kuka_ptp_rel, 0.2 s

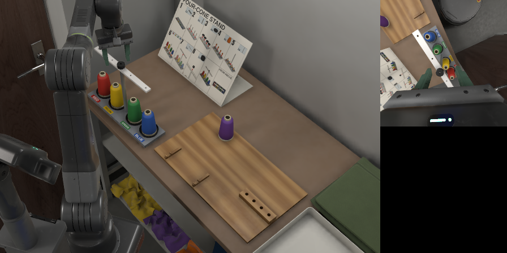R joints -18 27 65 0 87 162, 567 92 315, 0 0 -100, -58 81 0, 60. Torso joints 418. Base. Camera -595 -490 1469, 63 18 -76, 28 -96 1

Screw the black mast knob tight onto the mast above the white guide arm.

PTP_REL {A1 -0.46, A2 -4.56, A3 4.75, A4 0.01, A5 -0.16, A6 0.46}
